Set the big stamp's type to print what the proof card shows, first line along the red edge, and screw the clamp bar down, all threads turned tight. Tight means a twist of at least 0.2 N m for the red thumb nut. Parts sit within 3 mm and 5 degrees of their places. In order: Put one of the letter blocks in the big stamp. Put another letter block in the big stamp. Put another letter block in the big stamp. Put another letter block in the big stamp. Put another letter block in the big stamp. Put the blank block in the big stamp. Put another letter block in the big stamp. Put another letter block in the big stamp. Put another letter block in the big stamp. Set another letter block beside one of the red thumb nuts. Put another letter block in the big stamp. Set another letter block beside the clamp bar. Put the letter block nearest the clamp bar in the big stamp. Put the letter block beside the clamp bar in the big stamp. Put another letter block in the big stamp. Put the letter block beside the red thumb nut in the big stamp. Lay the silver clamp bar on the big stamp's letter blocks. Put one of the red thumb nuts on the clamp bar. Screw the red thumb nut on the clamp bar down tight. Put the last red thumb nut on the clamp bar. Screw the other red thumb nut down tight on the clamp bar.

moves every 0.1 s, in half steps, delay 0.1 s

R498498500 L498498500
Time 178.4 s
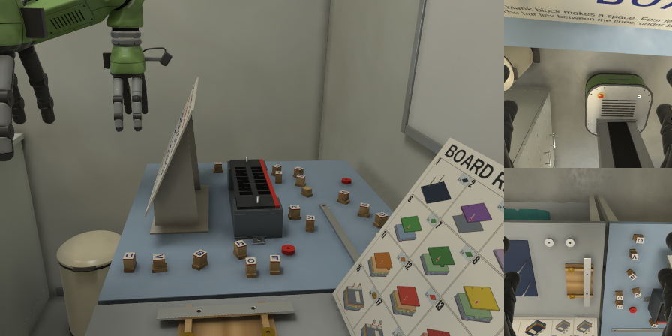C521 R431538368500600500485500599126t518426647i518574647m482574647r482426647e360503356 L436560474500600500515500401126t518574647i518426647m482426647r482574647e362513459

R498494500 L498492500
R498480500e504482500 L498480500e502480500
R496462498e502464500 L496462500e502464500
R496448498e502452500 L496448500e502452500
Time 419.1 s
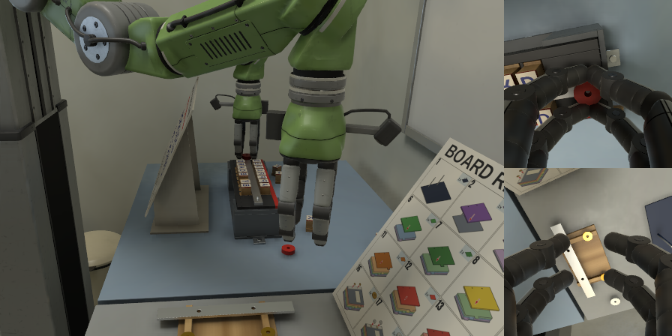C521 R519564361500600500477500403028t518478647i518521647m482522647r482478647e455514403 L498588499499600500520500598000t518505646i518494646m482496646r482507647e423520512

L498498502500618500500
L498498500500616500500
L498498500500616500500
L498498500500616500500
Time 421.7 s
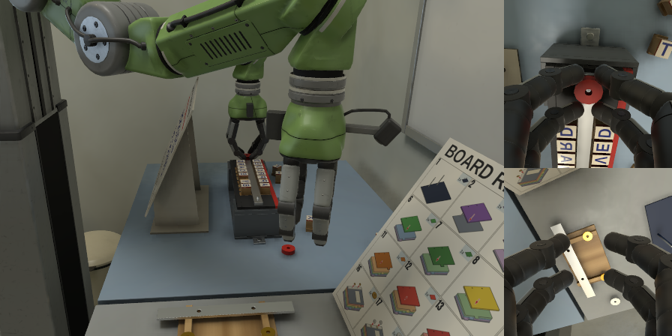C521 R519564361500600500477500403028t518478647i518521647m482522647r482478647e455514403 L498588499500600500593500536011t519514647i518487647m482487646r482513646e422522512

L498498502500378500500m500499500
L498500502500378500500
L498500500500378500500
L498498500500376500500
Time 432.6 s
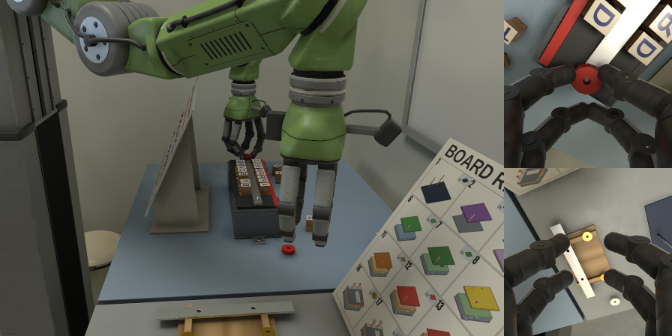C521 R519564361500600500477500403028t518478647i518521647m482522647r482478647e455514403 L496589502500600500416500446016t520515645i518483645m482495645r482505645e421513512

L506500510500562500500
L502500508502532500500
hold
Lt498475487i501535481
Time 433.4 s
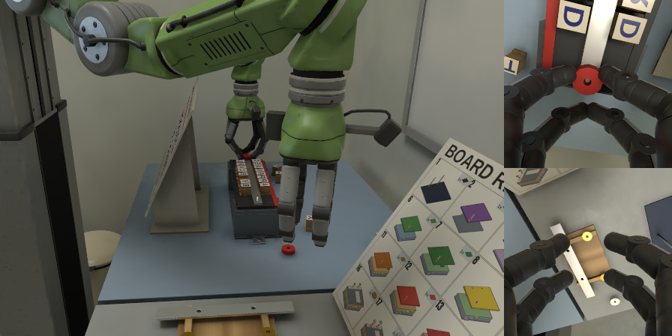C521 R519564361500600500477500403028t518478647i518521647m482522647r482478647e455514403 L497589502500600500404500471017t520516645i518483646m482495645r482505645e422514512

Lt500501500i500499500m500499500r500501500
Lt499501499i500499499m500499499r500501499
Lt500501500i500498500m500498500r500502500
Lt499508500i500491500m500487500r500513500
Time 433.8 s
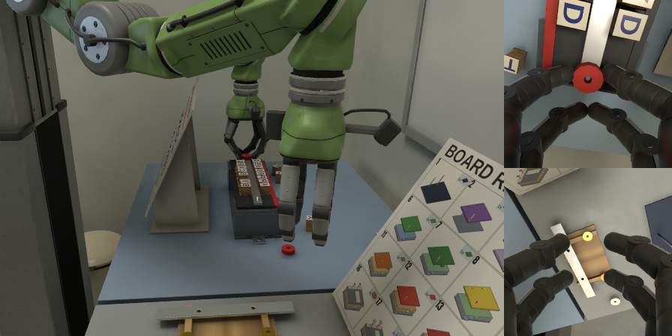C521 R519564361500600500477500403028t518478647i518521647m482522647r482478647e455514403 L497590503500600500404500471023t520519646i518480645m482492645r482508645e422514512

L498500502500500500500t499510501i500490501m500484501r500515501
Lt498507501i500494501r500513501
Lt499501501i500500501
L498492500500482500500t500497500i500503500e498502500
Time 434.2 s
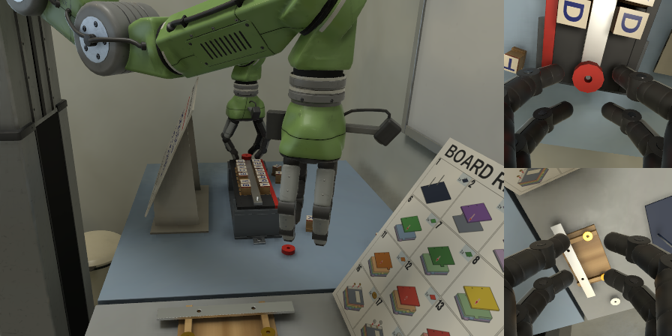C521 R519564362500600500477500403028t518478647i518521647m482522647r482478647e455514403 L497590503499600500404500471039t518528647i518472647m482477646r482523646e422514512

Re500500500 L496482498500448500500t500497500i500503500m500498500r500502500e496510500
L492482496500420500500e492508502
L488490491500406500500e492500502
Re500496500 L488496489500402500500e492502502
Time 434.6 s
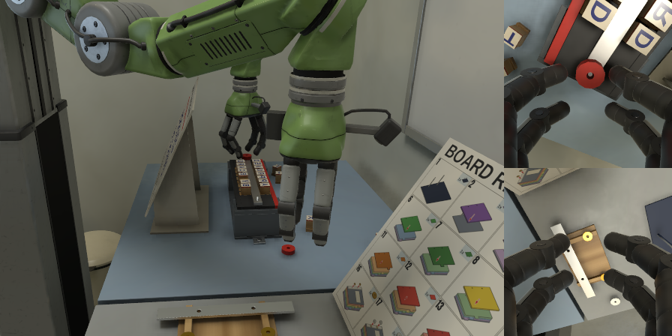C521 R519564362500600500477500403028t518478647i518521647m482522647r482478647e455514403 L496587502499600500430500429033t518525647i518475647m482475646r482524646e420515513

L487500487500402500500e492502502
L488506489500420500500
L492514496500452500500
L496516500500478500500
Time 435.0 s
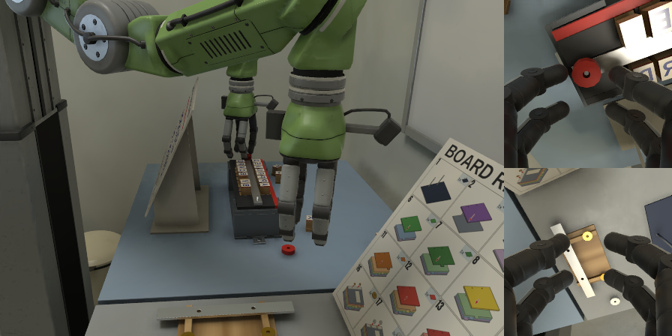C521 R519564361500600500477500403028t518478647i518521647m482522647r482478647e455513403 L494588500499600500477500403033t518525647i518475647m482475646r482524646e419515513

L498508500
hold
hold
Lt500497500i500503500m500502500r500498500
Lt500495500i500505500m500504500r500496500
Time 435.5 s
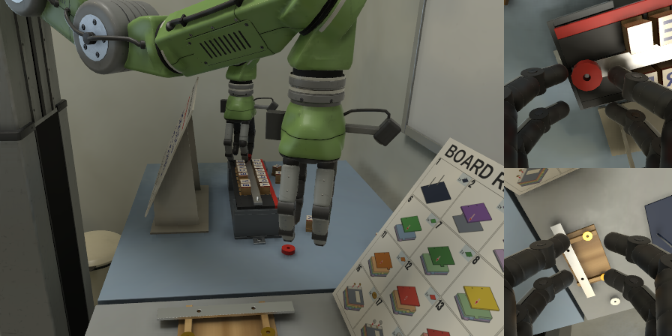C521 R519564361500600500477500403028t518478647i518521647m482522647r482478647e455513403 L494589500500600500481500402032t518524647i518476647m482476646r482524646e419515513

Li500505500
Lt500495500i500505500m500504500r500496500
Lt500495500i500500499m500504500r500496500
Lt500495500i500500499m500504500r500496500
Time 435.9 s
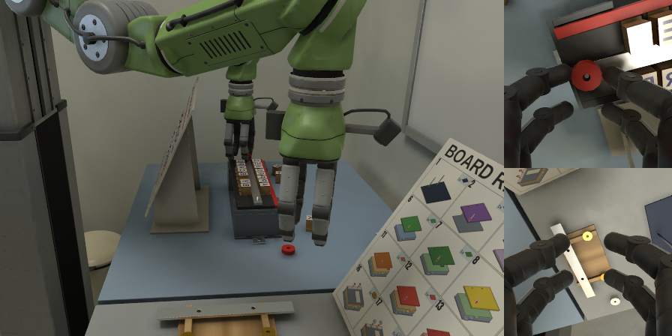C521 R519564361500600500477500403028t518478647i518521647m482522647r482478647e455513403 L494589500500600500481500402023t518518647i518479647m482480646r482519646e419515513

Lt500499500i500499500m500504500r500496500
Lm500504500r500496500
Lm500504500r500496500
Lt500501500m500504500r500496500
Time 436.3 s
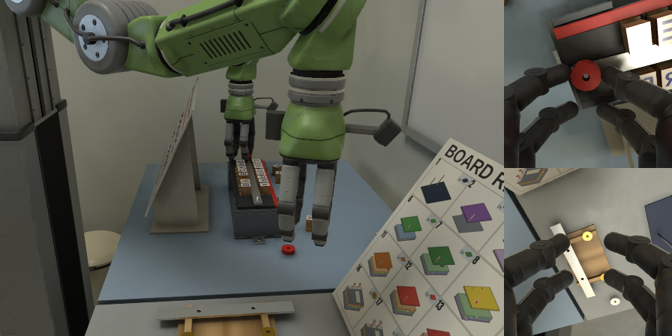C521 R519564361500600500477500403028t518478647i518521647m482522647r482478647e455513403 L494589499500600500481500402024t518517647i518477647m482485646r482515646e419515513

Lm500504500r500496500
Lm500504500r500496500
Lm500504500r500496500
Lm500504500r500496500
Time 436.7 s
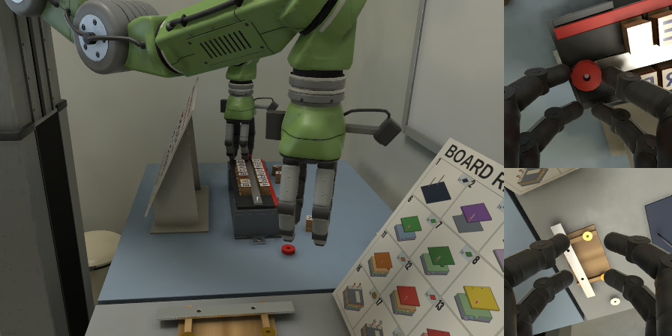C521 R519564361500600500477500403028t518478647i518521647m482522647r482478647e455513403 L494589500500600500481500402024t518518646i518478647m482490646r482510646e419515513

Lm500504500r500496500
Lm500504500r500496500
Lt500496499i500507498m500505498r500495498
Lt500485494i500523491m500519489r500481489
Lt500475488i500535483m500531479r500469479
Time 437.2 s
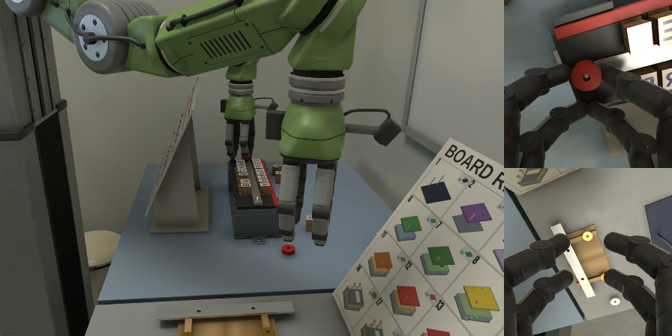C521 R519564361500600500477500403028t518478647i518521647m482522647r482478647e455513403 L494589500500600500481500402022t518517646i518479646m482494646r482506646e419515513

Lt500473486i500538479m500534475r500466475
L496502502500504500500m500534476r500466476
L496502506500518500500
L496502508500532500500
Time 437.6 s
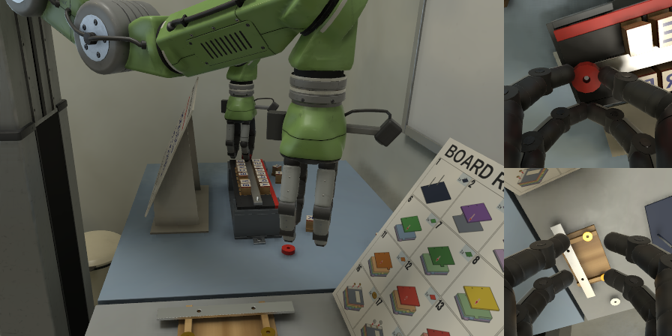C521 R519564361500600500477500403028t518478647i518521647m482522647r482478647e455513403 L494589499500600500480500402017t518515645i518482646m482495645r482505645e419515513

L496502510500542500500i500536480
L496500510502542500500
L496500508502528502500
L494502506
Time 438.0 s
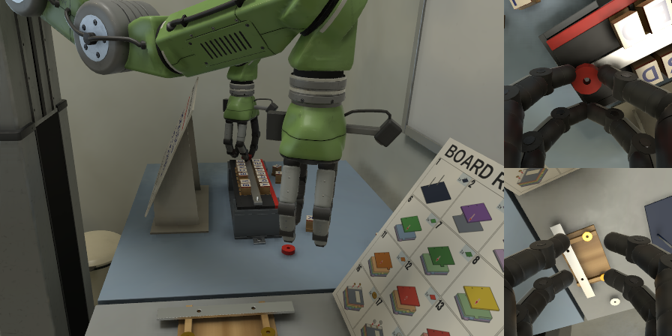C521 R519564361500600500477500403028t518478647i518521647m482522647r482478647e455513403 L495589500500600499456500410016t520515645i518483645m482495645r482505645e419516513

hold
L492502506500502500500
hold
hold
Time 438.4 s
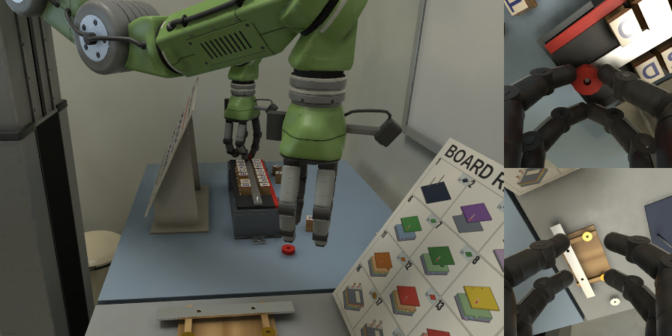C521 R519564361500600500477500403028t518478647i518521647m482522647r482478647e454513403 L495589500500600500452499412016t520515645i518483645m482495645r482505645e419516513

L494502508500522500500
L496502510500538500500
L494502510502530502500
L492502508502514502500i501535481
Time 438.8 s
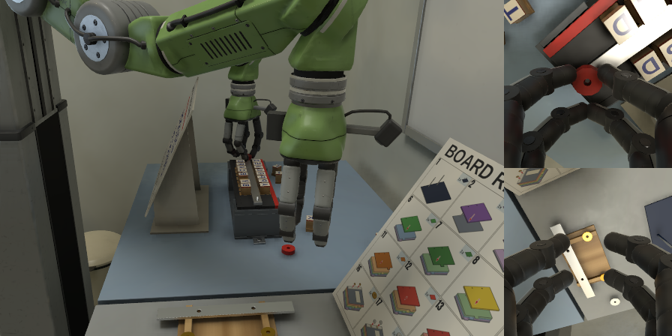C521 R519564361500600500477500403028t518478647i518521647m482522647r482478647e454513403 L495589501500600499442499419015t520514645i518483645m482495645r482505645e419516513

Li501535481
Li502534481
Lt499483492i501525488m500526484r500474484
Lt500496498i501507497m500510495r500490495
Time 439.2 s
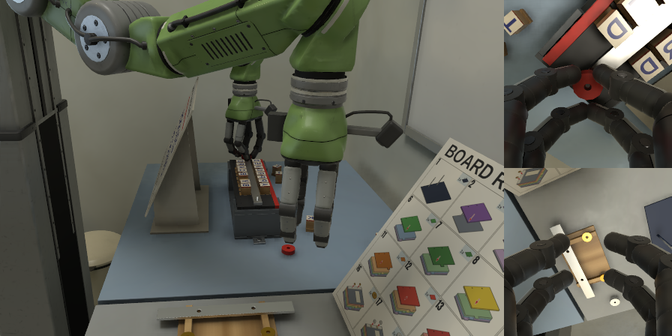C521 R519564361500600500477500403028t518478647i518521647m482522647r482478647e454513403 L497589500500600499437499422008t520511644i518487644m482495645r482505645e420517513

Lt500503501i500497501m500499500r500501500
Lt500503501i500497501
Lt499503500i500497500m500499500r500501500
L490502508t499502500i500498500m500499500r500501500
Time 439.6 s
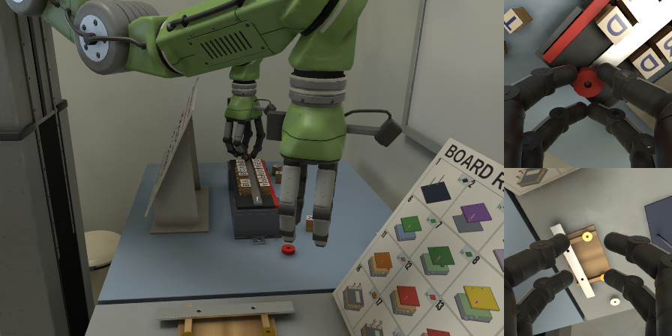C521 R519564361500600500477500403028t518478647i518521647m482522647r482478647e454513403 L496589501500600499437500422018t521515646i518481646m482493645r482507645e419517513

Lt499505500i500496500m500493500r500507500
Lt498510501i500491500m500485501r500515501
Lt498510501m500485501r500515501
Lt499504500i500496500
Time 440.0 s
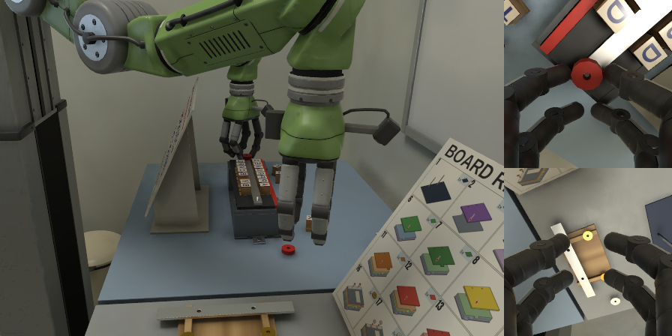C521 R518564362500600500477500403028t518478647i518521647m482522647r482478647e455513403 L494590502499600500437499422033t519524646i518474646m482483646r482516646e419517513

L500498500500504500500t500499500i500501500r500505500
L500490504500522500500i500504500m500498500
L500484506500536500500
L500494504500530498500
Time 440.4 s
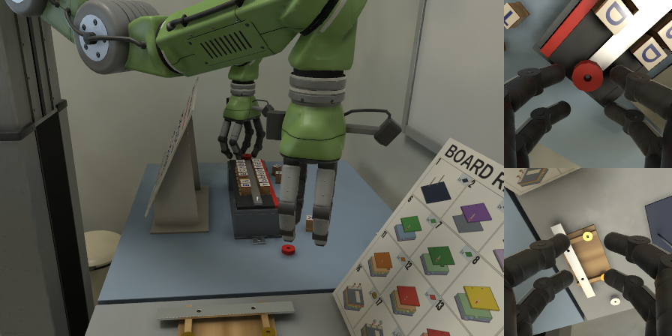C521 R519564361500600500477500403028t518478647i518521647m482522647r482478647e455513403 L495588502499600500429499429034t519525646i518474646m482476646r482524646e420517513

L500510502500516498500
L498512502500506500500
hold
hold
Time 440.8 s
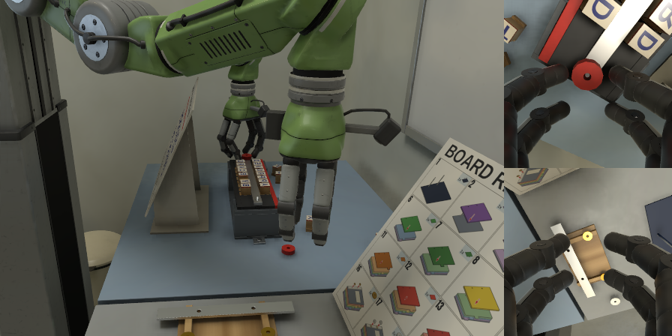C521 R519564362500600500477500403028t518478647i518521647m482522647r482478647e455513403 L495590502499600500422500437033t519525646i518476646m482476646r482524646e420517513

Lt500498500i500502500m500502500r500498500
Lt500496500i500504500m500504500r500496500
Lt500496500m500504500
Lt500496500i500504500m500504500r500496500
Lt500496500i500504500m500504500r500496500
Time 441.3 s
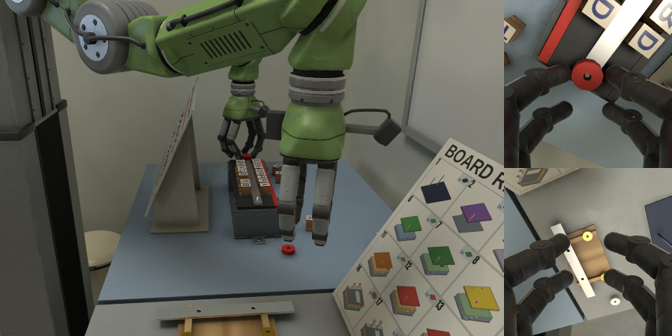C521 R519564361500600500477500403028t518478647i518521647m482522647r482478647e455513403 L495590502499600500422500437026t519521646i518479646m482479646r482521646e420517513

Lt500496500i500499500m500504500r500496500
Lt500498500m500504500r500496500
Lt500501500m500504500r500496500
Lm500504500r500496500
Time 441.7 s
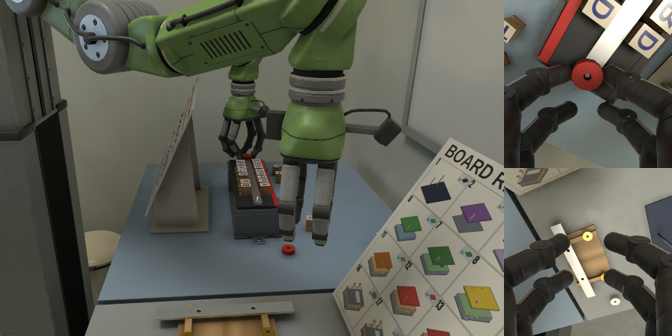C521 R519564361500600500477500403028t518478647i518521647m482522647r482478647e455513403 L495590502499600500422500437024t519518647i518478646m482484646r482516646e420517513

Lm500504500r500496500
Lm500504500r500496500
Lm500504500r500496500
Lm500505500r500496500
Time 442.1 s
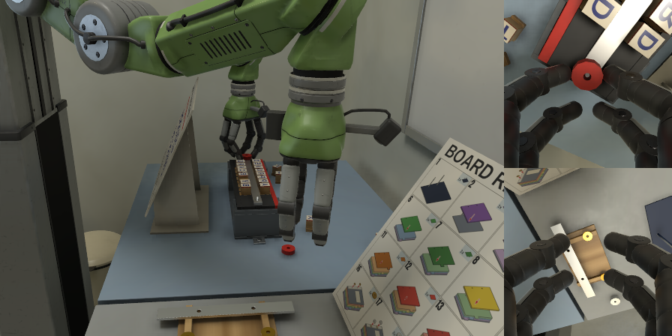C521 R519564361500600500477500403028t518478647i518521647m482522647r482478647e455513403 L495590502499600500422500437025t519519647i518478646m482489646r482511646e420517513

Lm500505500r500496500
Lm500505500r500496500
Lm500504500r500495500
Lt500489496i500515495m500514493r500486493
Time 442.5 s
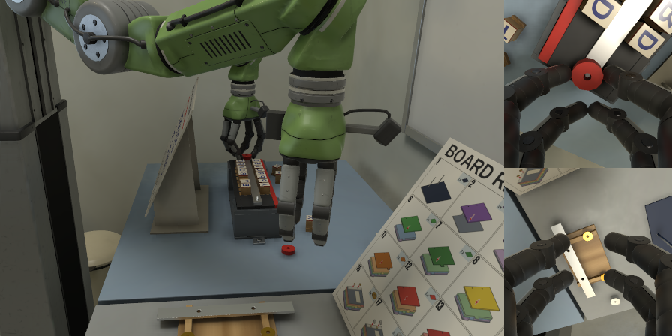C521 R519564361500600500477500403028t518478647i518521647m482522647r482478647e455513403 L495590502499600500422500437024t519519647i518479646m482494647r482507647e420517513

Lt500498500i500502500m500503499r500497499
Lt500498500i500503500m500505498r500495498
Lt500488495i500518494m500520490r500480490
Lt500477489i500532484m500533478r500467479
Lt499473486i500537479m500538472r500463473
L500498500500504500500m500537473
L502498502500524500500m500537473r500463473
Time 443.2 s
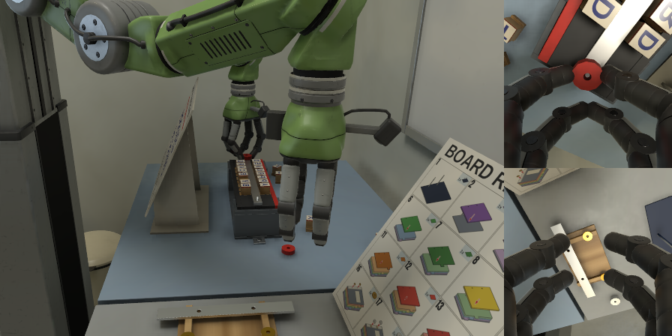C521 R519564361500600500477500403028t518478647i518521647m482522647r482478647e455513403 L495590502499600500422500437018t519516646i518482646m482496646r482505646e420517513

L504498504500542500500
L502498504500534500500
hold
hold
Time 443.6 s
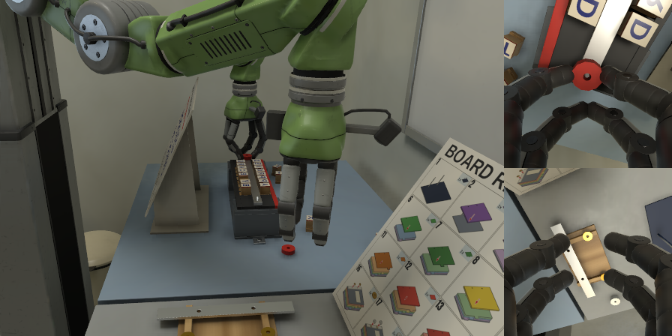C521 R519564361500600500477500403028t518478647i518521647m482522647r482478647e455513403 L496590503499600501411499455018t519516646i518482646m482496646r482505646e420518512

hold
L500498502498512500500
L502498502498522500500
L500498502500518498500
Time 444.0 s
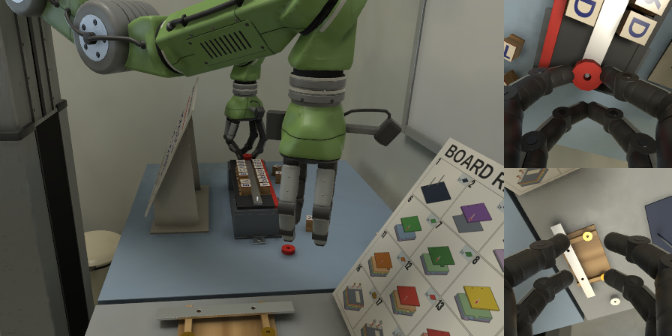C521 R519564361500600500477500403028t518478647i518521647m482522647r482478647e455513403 L496590503499600500408499461018t519516646i518481646m482496646r482505646e421518512

hold
L498498502500504500500
hold
hold
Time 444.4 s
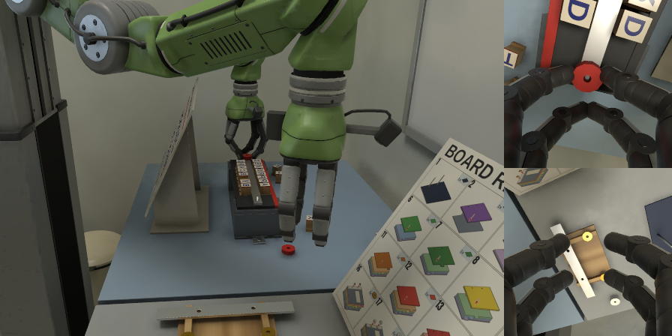C521 R519564361500600500477500403028t518478647i518521647m482522647r482478647e455513403 L497590503499600500406499465018t519516646i518482646m482496646r482505646e421518512

L498498504500512500500
L500498506500520500500
L498498506500516500500
hold
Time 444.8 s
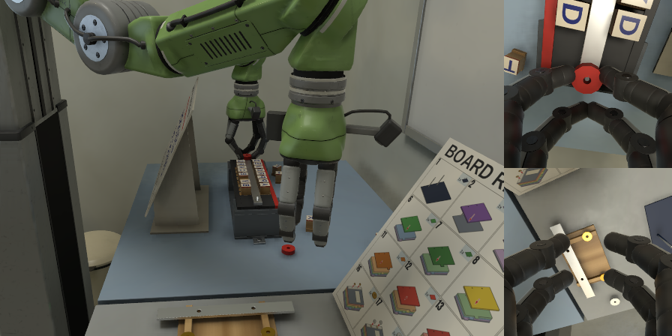C521 R519564361500600500477500403028t518478647i518521647m482522647r482478647e455513403 L497590503499600500404499474017t519515646i518482645m482496646r482505646e421519512

hold
L498498506500512500500
L500498508500522500500
L500498508500518500500
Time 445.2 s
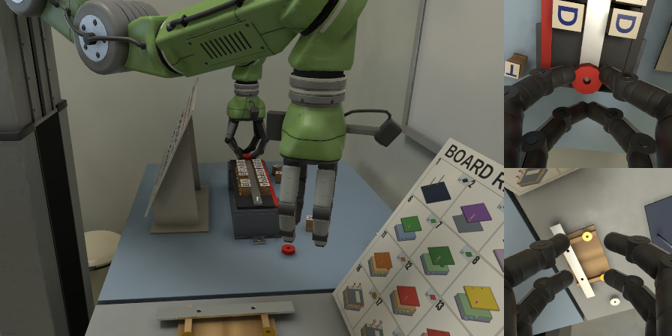C521 R519564361500600500477500403028t518478647i518521647m482522647r482478647e455513403 L497590503499600500402499479017t519515646i518483645m482496646r482505646e421519512

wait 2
Lt499481491i500527487m500530481r500471482
Lt500493497i500510497m500511495r500489495
Lt500501500i500499500m500499500r500501500
Lt500501500i500499500
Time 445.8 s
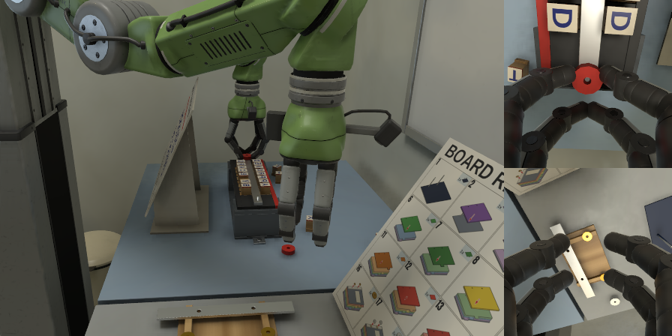C521 R519564361500600500477500403028t518478647i518521647m482522647r482478647e455513403 L497590503499600500401499485018t519516646i518482645m482495646r482505646e422519512

Lt499501500i500499500m500499500r500501500
Lt499501499i500499499m500499499r500501499
Lt499505500i500495500m500494500r500506500
L498500500t500510500i500490500m500485500r500515500
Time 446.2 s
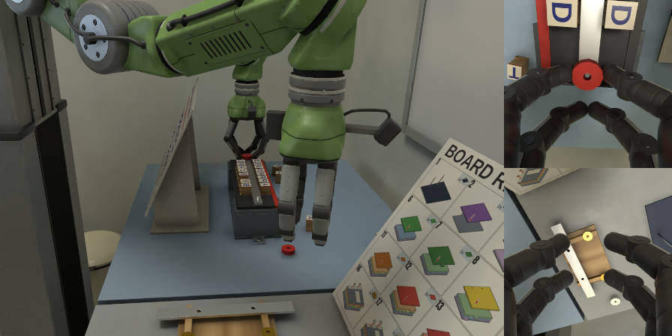C521 R519564362500600500477500403028t518478647i518521647m482522647r482478647e455513403 L497589504499600500401499485024t519519646i518479645m482493646r482508646e422519512

Lt500508500i500491501m500484500r500515500
Lt500502500i500496501r500511500
R498502502 Lt500498501i500501501
R502520510 L498492502t500497500i500503500
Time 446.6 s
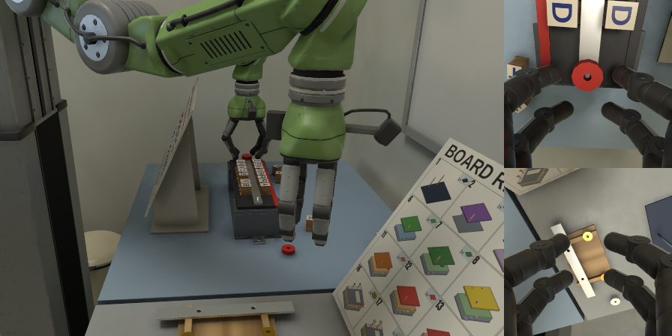C521 R519564362500600500477500403028t518478647i518521647m482522647r482478647e455514403 L497589503499600500401499485040t519527646i518471646m482477646r482523646e422519512

R505542518 L498484502t500498500i500504500r500501500
R507564524 L496470510
R509574528 L493462522
R509566526 L488474538
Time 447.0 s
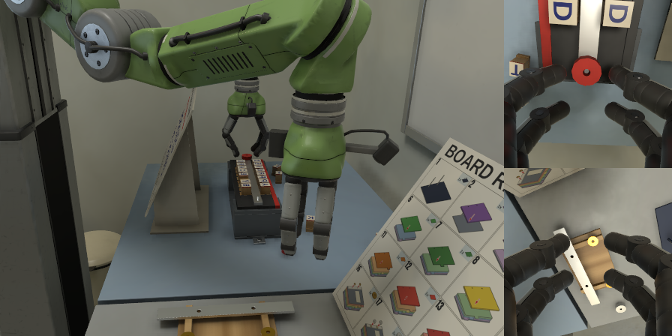C521 R520574365499600500477500403028t518478647i518521647m482522647r482478647e454519404 L497585505500600500401500485034t519524646i518475647m482476646r482524647e420517512

R505548522 L486492543
R501524512500500498500 L487502531
L493500514
hold
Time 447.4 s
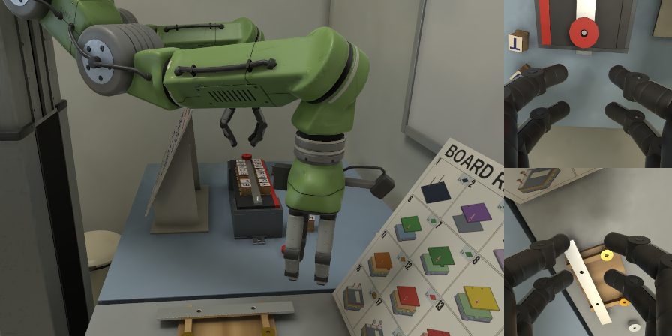C521 R522583369500600500477500403028t518478647i518521647m482522647r482478647e454521405 L495583511499600500401499485033t519524646i518475647m482476646r482524647e418517512

hold
hold
R498490500e500494500 L498490500e500496500
R498478500e500484500 L498478500e500486500
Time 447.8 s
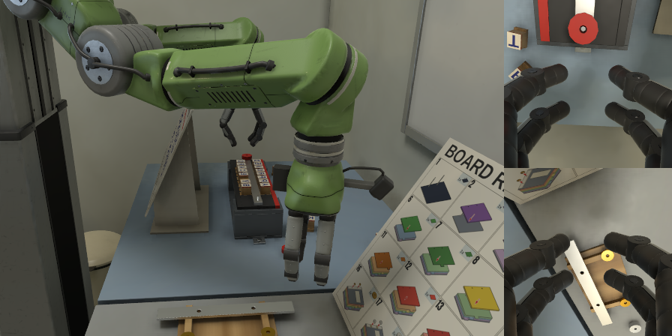C521 R521583369500600500477500403028t518478647i518521647m482522647r482478647e453521405 L495583512499600500401499485033t519524646i518475647m482476646r482524647e418517512

R498472502e500476500 L498474500e500478500
R498480502e500478500 L498482502e500478500
Re500490500 L498492502e500490500
R498498500
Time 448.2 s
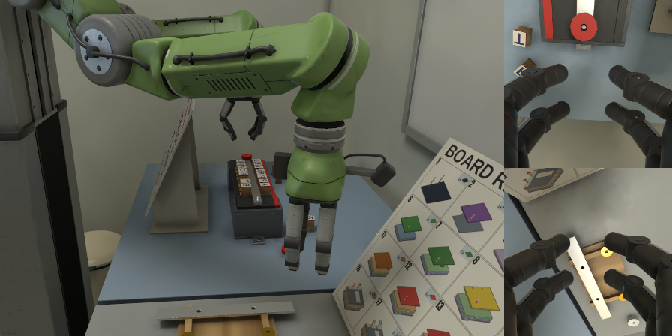C521 R521578369500600500477500403028t518478647i518521647m482522647r482478647e453518405 L495579512499600500401499485033t519524646i518475647m482476646r482524647e418513512

hold
L498498500
hold
hold
L502500502 B498500500
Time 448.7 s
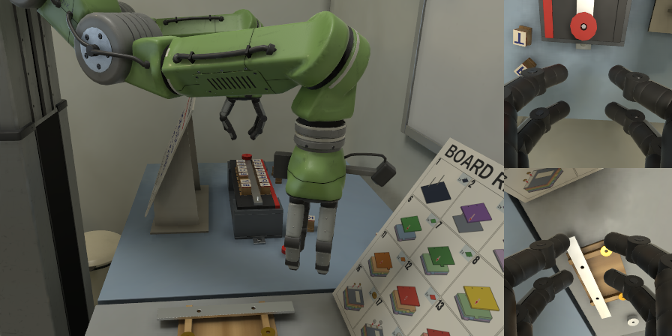C521 R522578369500600500477500403028t518478647i518521647m482522647r482478647e453517405 L495579512499600500401499485033t519524646i518475647m482476646r482524647e418513512

L506500502 B496500500
L510498502 B494500500
L514496503 B493500500
L516498503 B491500500
